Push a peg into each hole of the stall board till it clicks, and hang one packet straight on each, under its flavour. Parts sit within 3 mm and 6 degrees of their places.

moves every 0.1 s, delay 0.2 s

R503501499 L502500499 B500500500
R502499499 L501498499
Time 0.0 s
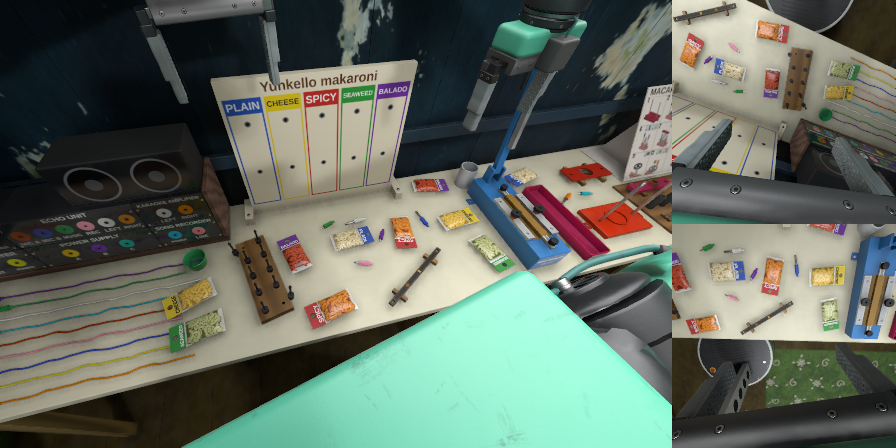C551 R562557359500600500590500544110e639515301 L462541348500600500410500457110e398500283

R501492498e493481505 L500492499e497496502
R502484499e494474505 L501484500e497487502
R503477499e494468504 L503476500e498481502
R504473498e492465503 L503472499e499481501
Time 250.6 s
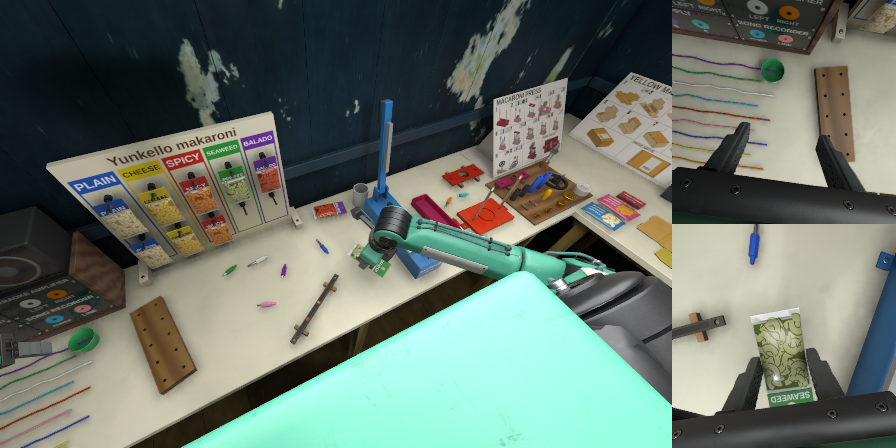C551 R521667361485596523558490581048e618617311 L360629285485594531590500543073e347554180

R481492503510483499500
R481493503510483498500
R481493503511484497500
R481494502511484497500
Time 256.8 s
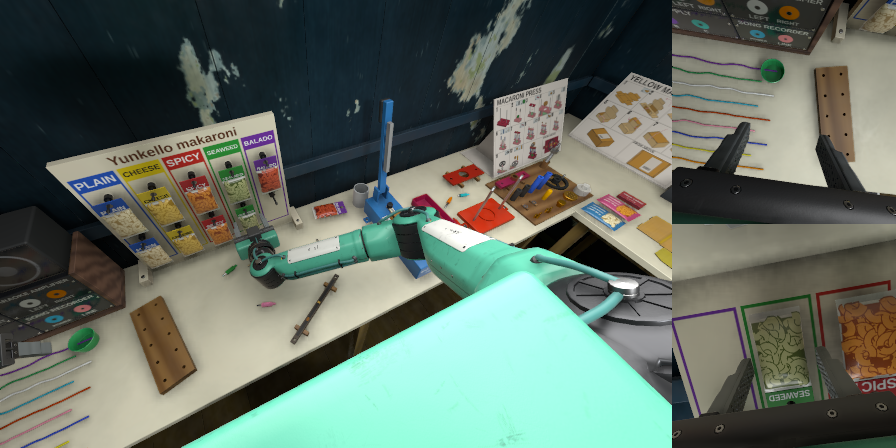C551 R432658388455517588411500455072e546616343 L361629285485594531590500543073e348554180

R504501496
R506500492
R510500484499500501500
R514500478498500501500
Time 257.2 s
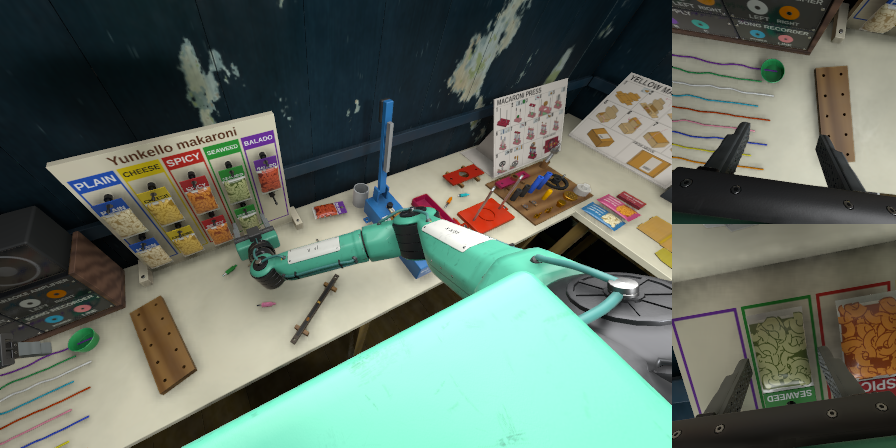C551 R433658388455517588411500455072e547616343 L361629285485594531590500543073e348554180

R520500476495500503500
R523499479492500504500
R525500485488501506500
R525499492485502507523
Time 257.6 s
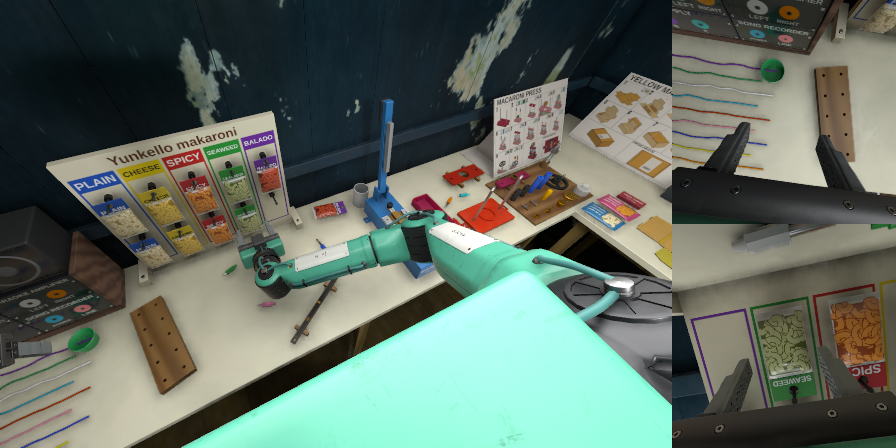C551 R438658380455519587411497455072e553618342 L361629285485594531590500543073e348554180

R524499496484503508500e516496502
R523499497483503508531
R522499499483504508500
R523499500483505507500
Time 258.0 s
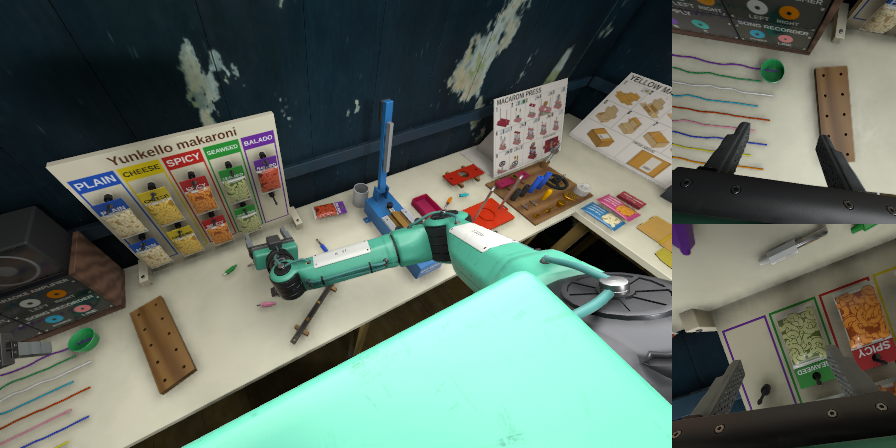C551 R448658376455532583411479459095e564617342 L361629285485594531590500543073e348554180

R522498501483505507500
R521498501484505507500
R521499502484506507500
R520500502483507506500
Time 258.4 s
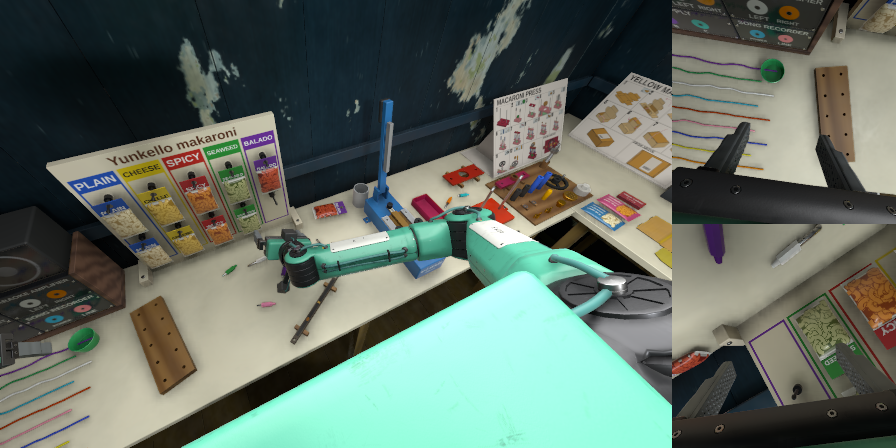C551 R456657376455547576412461473110e575614343 L361629285485594531590500543073e348554180

R520500503483507506500
R520500504484507506500
R519500505484508505500
R518500506484509504500
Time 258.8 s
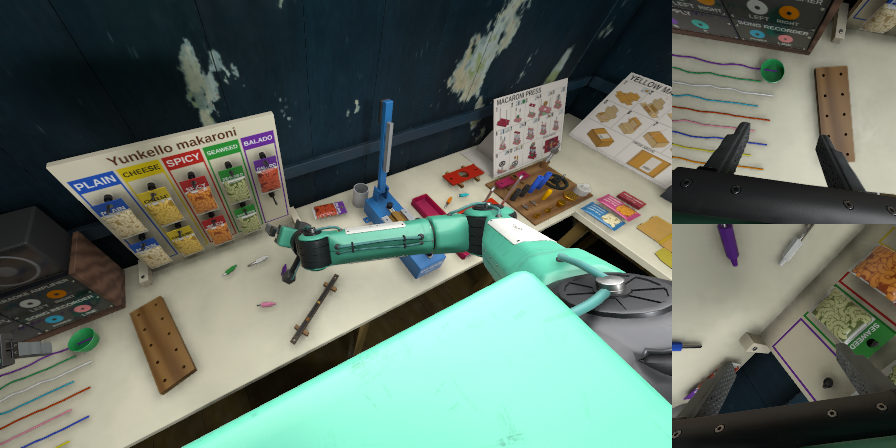C551 R463656376457559568414450489110e583612342 L361629285485594531590500543073e348554180

R518501507484509504500
R518501508484509504500
R518502509484510504500
R517502509484510503500
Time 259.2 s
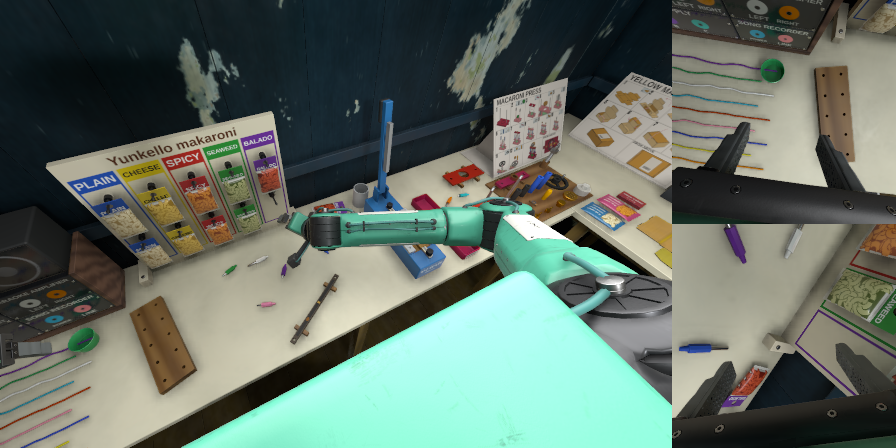C551 R472656379460572556419444515110e589608342 L361629285485594531590500543073e348554180

R516503510484511502500
R516503512485511502500
R516505513485511501500e490495508
R516505514485511501500
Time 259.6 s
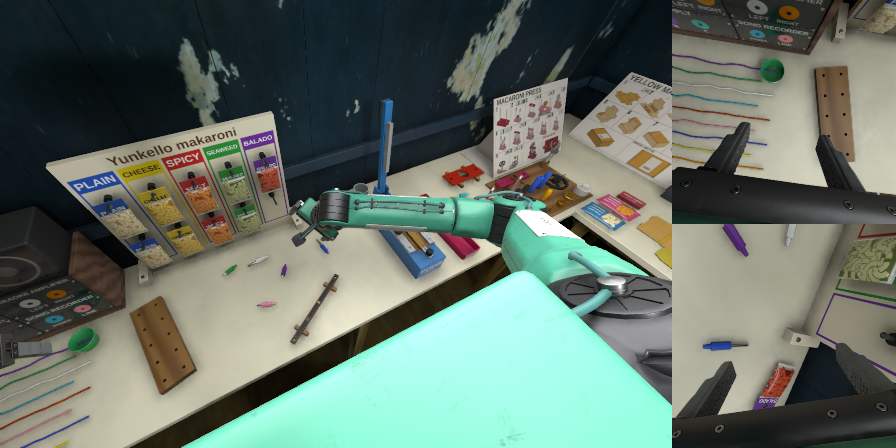C551 R478657383464582544426446540110e592605343 L361629285485594531590500543073e347554180

R515506516485512500500
R515508517485512500500
R514509518486512499500
R513510519486513499500
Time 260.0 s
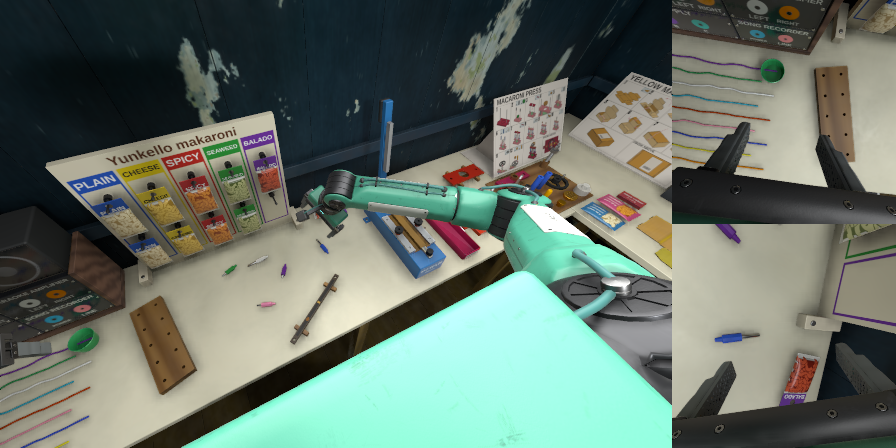C551 R484659389469590530435457562110e593602344 L361629285485594531590500543073e347554180

R512511522486513498500
R513513524486513497500
R512515526487513497500
R512516527488513497500
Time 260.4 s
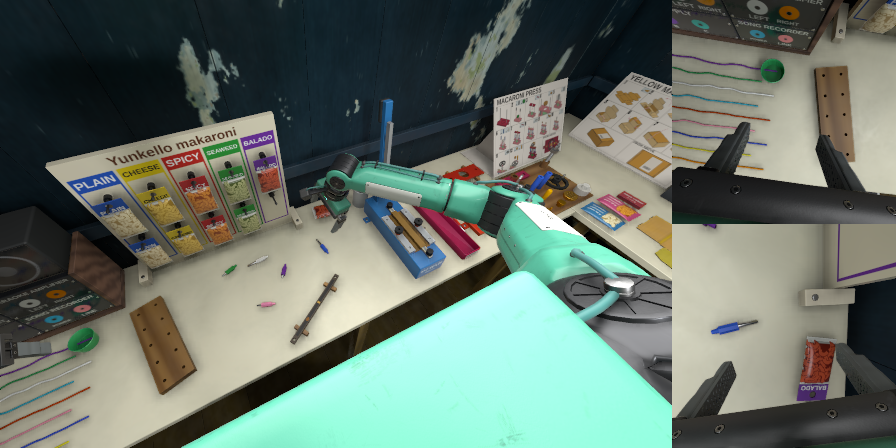C551 R489662397474595517446471579110e589602346 L361629285485594531590500543073e348554180

R511517526489511496500
R509515524490510496500
R506511518493507498500
R504508511496505499500
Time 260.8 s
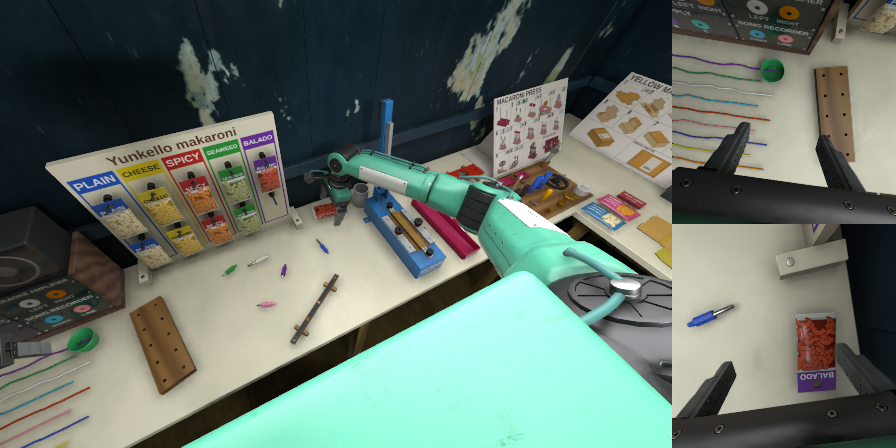C551 R494669409481598501462492592110e578603349 L361629285485594531590500543073e348554179

R504504505
hold
hold
hold
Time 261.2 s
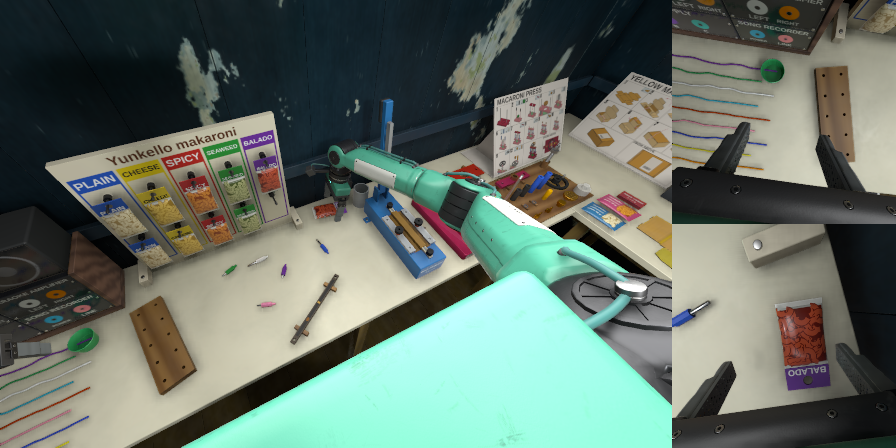C551 R495673415483598494470500595110e571603351 L361629285485594531590500543073e348554179

R500504499
R498508499500501500500
R497514499500502500500
R496518499500502500500
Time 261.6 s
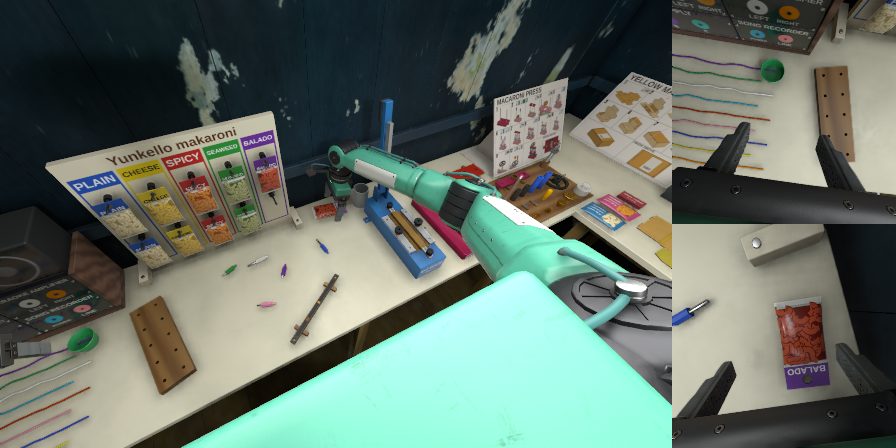C551 R495673415483598495469500595110e571603351 L361629285485594531590500543073e348554179

R497519499
R498516499
R499512499
R500508499
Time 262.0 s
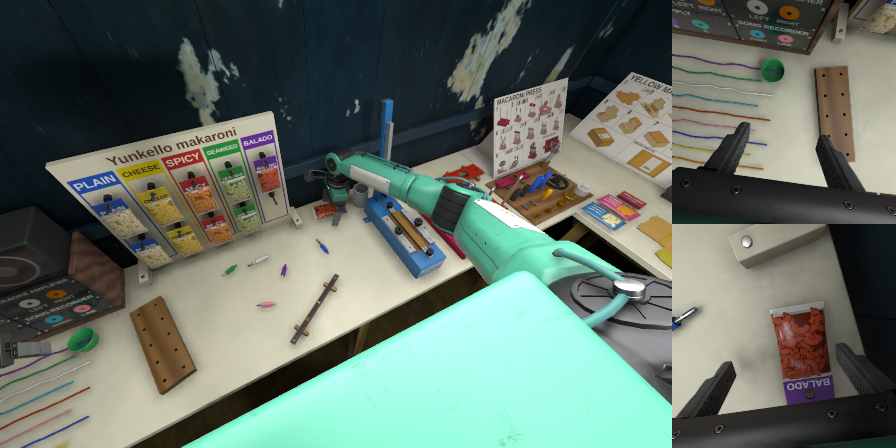C551 R493680415484599495472500596110e567605350 L361629285485594531590500543073e348554179

hold
hold
R501500499501500500460
R501500499500500500460
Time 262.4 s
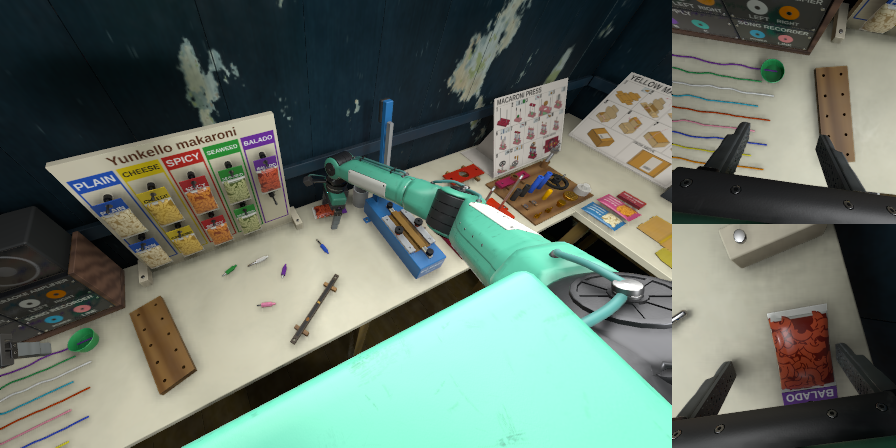C551 R493683415484599495472500596110e565607350 L361629285485594531590500543073e348554179

R502501498500500500460
R502500499500500500480
hold
R501500499
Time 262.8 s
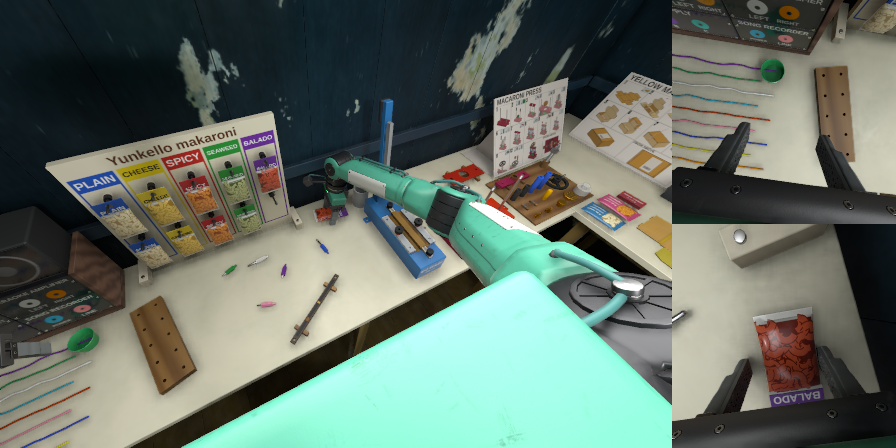C551 R493683415484599495472500596065e565607349 L361629285485594531590500543073e348554179

hold
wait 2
R501500499500500500497
hold
R501500499500501500497
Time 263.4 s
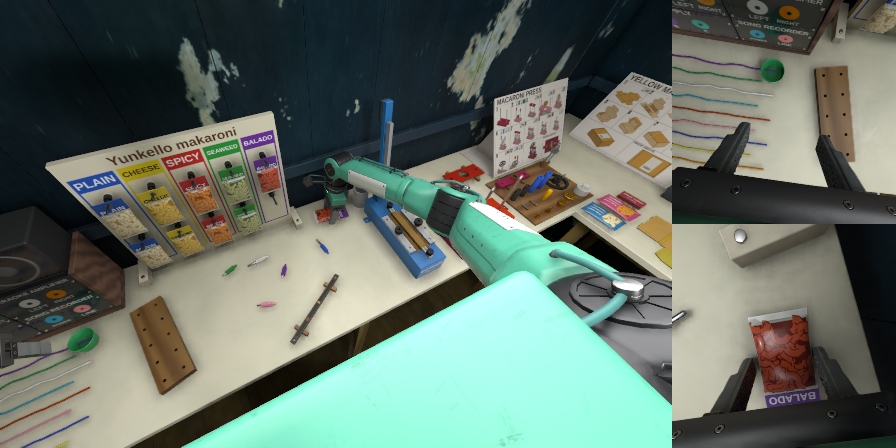C551 R493683415484599495472500596063e565607349 L361629285485594531590500543073e348554179

hold
R502501499500500501497
hold
hold
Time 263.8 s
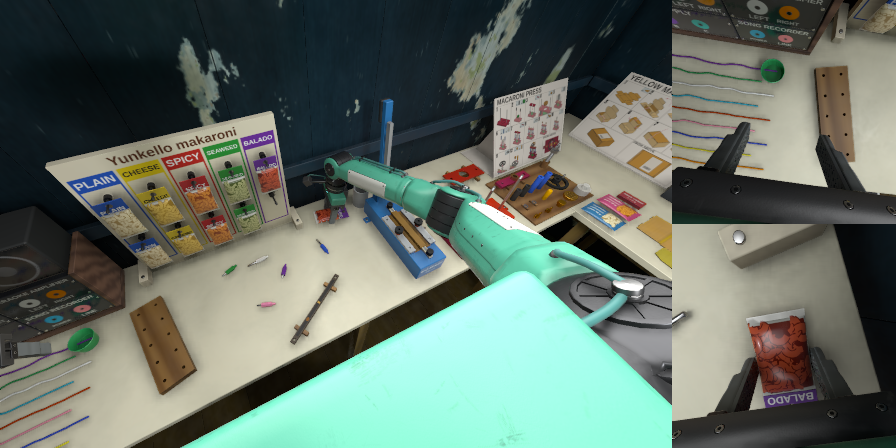C551 R492683415484599495472500596057e565607350 L361629285485594531590500543073e348554179

R501501499500500500497
hold
hold
R502501499500500500497
